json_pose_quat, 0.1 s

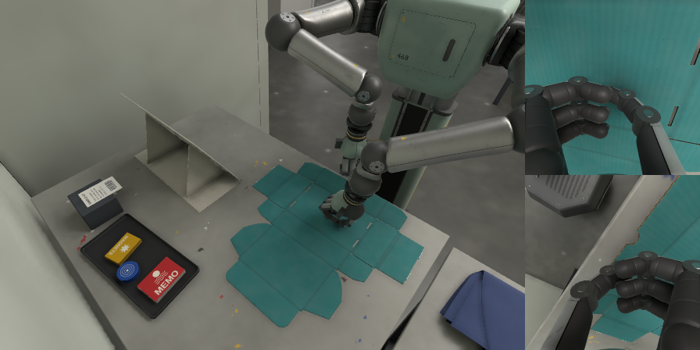R 368 -51 861, 0 -1 -100, 79 61 0, 0, tips 0 16 135, 23 11 108, 0 12 109, -23 11 108. L 538 27 817, -8 -20 -98, 3 98 -20, 0, tips 0 -2 143, 23 -11 108, 0 -11 108, -23 -11 108. Base. Camera 1096 234 1583, -52 -48 -71, -66 75 -3
{"right": {"position": [0.368, -0.051, 0.861], "rotation": [0.004, 0.441, 0.898, -0.003], "gripper": 0.000, "thumb": [0.000, 0.016, 0.135], "index": [0.023, 0.011, 0.108], "middle": [0.000, 0.012, 0.109], "ring": [-0.023, 0.011, 0.108]}, "left": {"position": [0.538, 0.027, 0.817], "rotation": [0.040, -0.019, -0.994, 0.100], "gripper": 0.000, "thumb": [0.000, -0.002, 0.143], "index": [0.023, -0.011, 0.108], "middle": [0.000, -0.011, 0.108], "ring": [-0.023, -0.011, 0.108]}, "base": [0.000, 0.000, 0.000]}

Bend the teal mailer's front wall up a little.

{"right": {"position": [0.359, -0.061, 0.833], "rotation": [0.003, 0.397, 0.918, -0.003], "thumb": [0.000, 0.006, 0.142], "index": [0.023, 0.011, 0.109], "ring": [-0.023, 0.011, 0.109]}, "left": {"position": [0.533, 0.030, 0.802], "rotation": [0.047, -0.018, -0.995, 0.091], "gripper": 0.020, "thumb": [0.000, 0.027, 0.153], "middle": [0.000, -0.011, 0.109]}, "base": [0.000, 0.000, -0.001]}
